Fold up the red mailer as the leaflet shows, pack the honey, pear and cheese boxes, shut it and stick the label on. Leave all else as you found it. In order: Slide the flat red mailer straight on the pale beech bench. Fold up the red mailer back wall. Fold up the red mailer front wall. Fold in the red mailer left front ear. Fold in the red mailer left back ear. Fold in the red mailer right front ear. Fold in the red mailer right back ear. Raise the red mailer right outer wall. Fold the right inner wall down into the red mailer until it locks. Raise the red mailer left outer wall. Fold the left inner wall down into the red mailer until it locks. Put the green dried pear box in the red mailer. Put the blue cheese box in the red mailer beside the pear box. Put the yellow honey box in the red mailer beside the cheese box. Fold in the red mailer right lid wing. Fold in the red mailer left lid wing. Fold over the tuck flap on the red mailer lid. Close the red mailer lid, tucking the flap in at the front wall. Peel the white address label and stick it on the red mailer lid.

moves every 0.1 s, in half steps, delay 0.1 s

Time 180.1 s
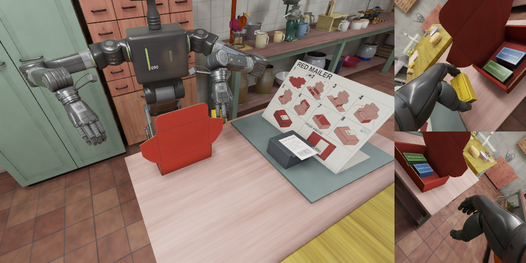C538 R406615393500600500574500433057t515510625i521583626m504583625r488584621l473585609e328579457 L517619423501600499486501599074t515500625i524411625m506410625r490457556l478458551e571596496

L392500468502482502500
L390504460500480500500
L395506452498480500500
L397510446498480500500e398484424
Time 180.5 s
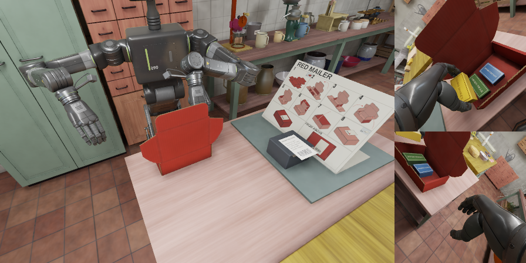C538 R406615393500600500574500433057t515510625i521583626m504583625r488584621l473585609e328579457 L494619416500600501474499597074t515500625i524411625m506410625r490457556l478458551e554597476

L397514442498480500500e404452430
L400522436500480500500e397448438
L408524437500480502500e393470452
L440516458498488502500
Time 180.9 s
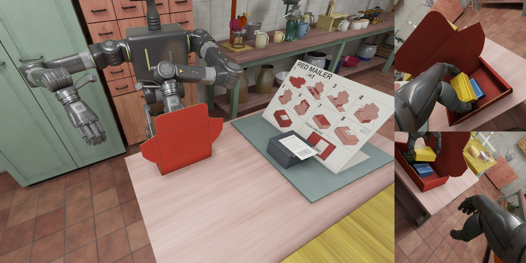C538 R406615393500600500574500433057t515510625i521583626m504583625r488584621l473585609e328579457 L473623404501600501461500592074t515500625i524411625m506410625r490457556l478458551e533591462

L479504485
hold
hold
Lt502489501
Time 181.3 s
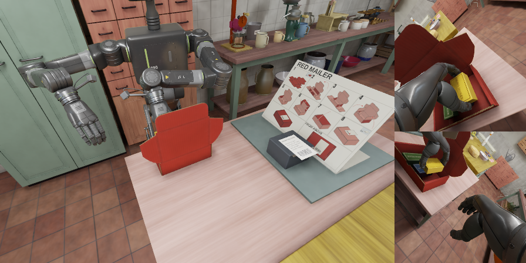C538 R406615393500600500574500433057t515510625i521583626m504583625r488584621l473585609e328579457 L465625398500600500456500590074t515500625i524411625m506410625r490457556l478458551e524590458

L500498502500500500500
L498502502
L498528498
L498556496
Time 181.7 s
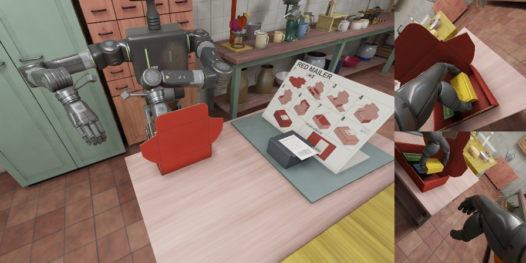C538 R406615393500600500574500433057t515510625i521583626m504583625r488584621l473585609e328579457 L465625398500600500456500590074t516500625i524411625m506410625r490457556l478458551e524590458

L498566496
L498558498
L498546500
L502538502t499489500m500504499e496514504
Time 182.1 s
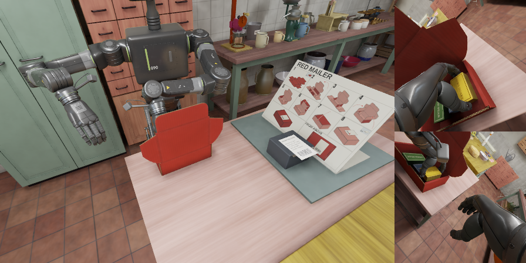C538 R406615393500600500574500433057t515510625i521583626m504583625r488584621l473585609e328579457 L465637397500600500456500590074t516500625i524411625m506410625r490457556l478458551e522596460

L504534502e500512504
L506532504e500514504
L504522504
hold
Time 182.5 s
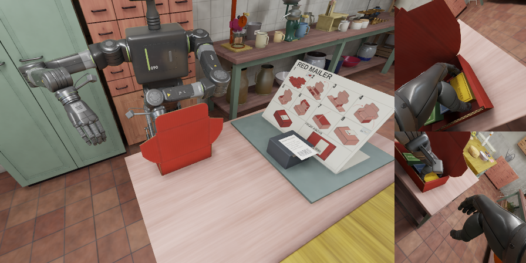C538 R406615393500600500574500433057t515510625i521583626m504583625r488584621l473585609e328579457 L465646397500600500456500590074t515500624i524411625m506411625r490457556l478458551e522600461

L502498502
hold
hold
hold
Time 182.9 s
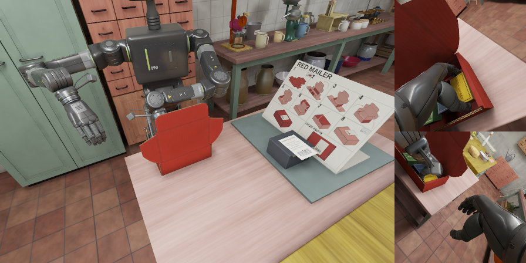C538 R406615393500600500574500433057t515510625i521583626m504583625r488584621l473585609e328579457 L465647397500600500456500590074t515500624i524411625m506411625r490457556l478458551e523600461

hold
L502496504t501488501i499507500
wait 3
Lt500494501i500504500m500502500
Lt499500500i501500500m500500501
Lt500501500i500499500m500499500
Lt500501500i500498500m500498500
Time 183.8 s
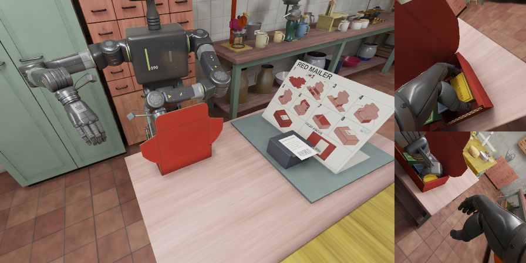C538 R406615393500600500574500433057t515510625i521583626m504583625r488584621l473585609e328579457 L465647397500600500456500590075t515501624i524411625m506410625r490457556l478458551e523600461

Lt500502500i499498500m500498499
L502498502t500502500i500497500m500497500
Lt500504500i500493500m500494500r500500503l500501501
Lt500501500i500494500r500501504l501502505
Lr500502507l500501504
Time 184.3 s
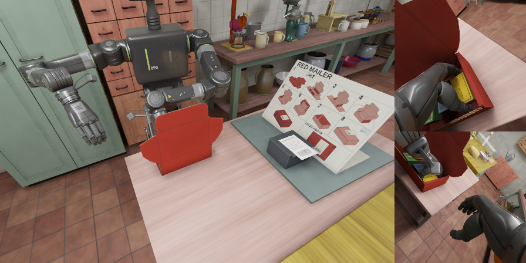C538 R406615393500600500574500433057t515510625i521583626m504583625r488584621l473585609e328579457 L465647397500600500456500590083t515504624i524406625m506406625r490458556l478459551e523600461

Ll500501503
Lr500500504l500500502
Lr500500502
Lr500500502l500500502
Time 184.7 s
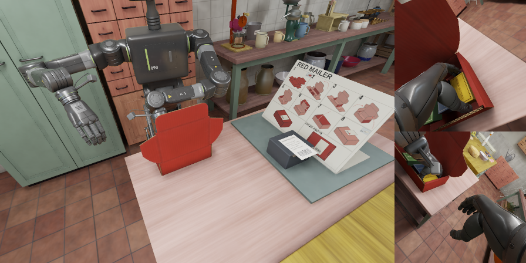C538 R406615393500600500574500433057t515510625i521583626m504583625r488584621l473585609e328579457 L465647397500600500456500590087t515504624i524402625m506403625r490459564l478460556e523600461

hold
Lr500500502l500500502
R508498498502500498500t500504500i500498500m500497500r500497500l500496500 L502492502t500501500i500499500m500499500
R543502476515506483500t500510500i500492500m500492500r500492500l500491500 L502472500l501500501
R581508451530512466500t500513500i500489500m500488500r500488500l500488500 L504452498498502500500l501501501
R602512430539514456500t500501500i500499500m500499500r500494500l500495500 L512446503482508495500
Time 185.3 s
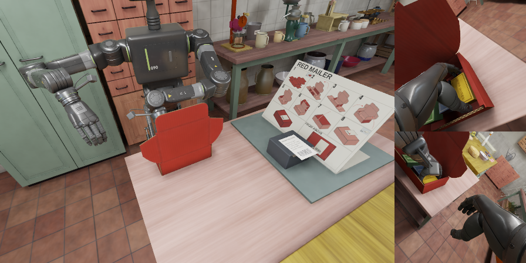C538 R409616392504600504573499432051t515514625i521580626m504580625r488581621l473581609e330581455 L465645397500600500456500590088t515505624i524402625m506402625r490459566l478460559e523600461

R603512424541514456500t500509498i499495499m500497499r500494500l500495500 L523452509466516492500
R599510422539516456500t500501500i500496500m500497500r500498500l500498500 L543458521453522489500e579486525
R595508421537516458500t500504500i500494500r500497500 L562460530445526487500
R593506415532514462500t500499500i500499500m501500500 L578466537443528485500
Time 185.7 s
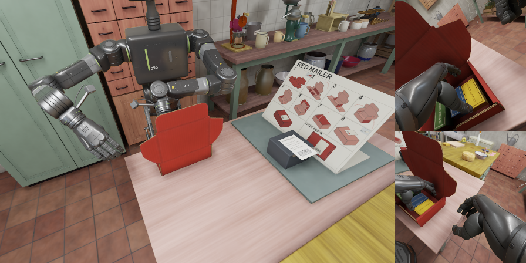C538 R430618377535589529566499425034t515523624i521572625m504573625r488572622l472573609e346590439 L470635397504598480465521591089t515505624i524401625m506402625r490459566l479461560e532596463

R593506409526512469500t501513497i500493498m500497499 L584470537441528485500
R589504421515508481500t500501500i500499500m500498500e621502447 L578478531441528487500e606504578
R581502445t500505500i500496500m500498500 L565488526445528487500
R571496490t499495502i500503501 L541498518457522489500
